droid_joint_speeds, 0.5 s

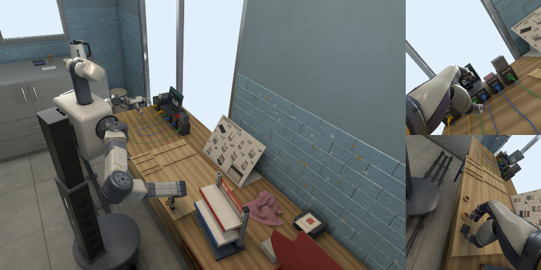R joints 89 127 -123 115 119 -52 -90, 189 -466 73, -2 1 -100, 54 84 0, 38, tips 15 20 124, 23 73 126, 6 73 125, -10 40 66, -21 39 60. L joints 8 42 -9 112 54 -34 -4, 588 240 192, 53 -31 -79, -73 32 -61, 70, tips 15 -5 125, 24 -89 126, 7 -89 125, -10 -40 66, -22 -39 60. Torso joints 743. Base. Camera -458 -1179 1176, 64 52 -57, 67 -74 6

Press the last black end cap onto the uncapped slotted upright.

[0.17, -0.13, -0.36, -0.16, 0.02, 0.21, -0.17, 0.60, 0.000, 0.000, 0.000, 0.000, 0.000, 0.000, 0.000, 0.000, 0.000, 0.000, 0.000, 0.000, 0.000, 0.000, 0.000, 0.00, 0.00, 0.00, 0.00, 0.00, 0.00, 0.00, 0.28, 0.000, 0.000, 0.000, 0.000, 0.000, 0.000, 0.000, 0.000, 0.000, 0.000, 0.000, 0.000, 0.000, 0.000, 0.000, 0.000, 0.000, 0.000, 0.000]
